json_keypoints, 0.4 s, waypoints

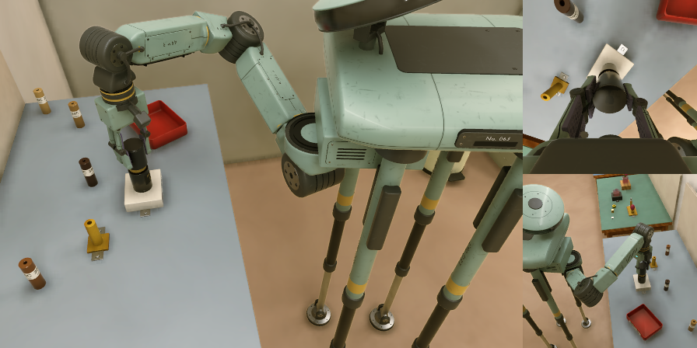R 618 10 136, 0 0 -100, -68 -73 0, 43. Base. Camera 318 709 767, 2 -71 -70, -100 -3 0
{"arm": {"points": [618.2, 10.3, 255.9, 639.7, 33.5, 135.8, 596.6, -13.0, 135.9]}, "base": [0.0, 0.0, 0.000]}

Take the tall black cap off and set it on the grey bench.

{"arm": {"points": [618.4, 10.0, 298.1, 639.7, 25.2, 178.1, 597.0, -4.9, 178.1]}, "base": [0.0, 0.1, 0.000]}
